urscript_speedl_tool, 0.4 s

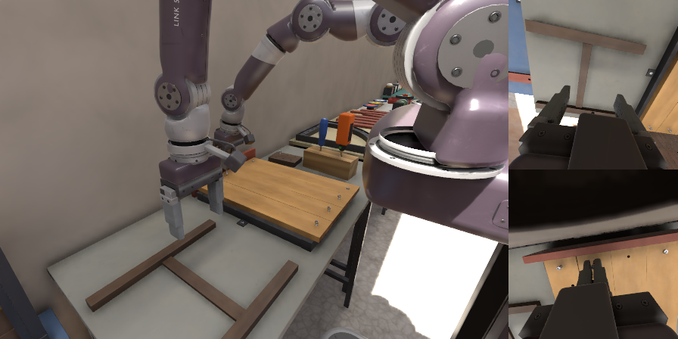R -95 325 762, -17 98 13, 59 -1 81, 8. L -106 272 385, 0 100 1, 61 0 79, 84. Base. Camera 406, 0 41 91, 100 1 0

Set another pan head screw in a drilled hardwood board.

speedl(in_tool([-0.004, 0.001, 0.016, 0.00, 0.00, 0.00]), a=5) # right
rq_move(255) # right
speedl(in_tool([0.000, 0.000, 0.000, 0.00, 0.00, 0.00]), a=5) # left
rq_move(28) # left
set_base([0.000, 0.000, 0.000])
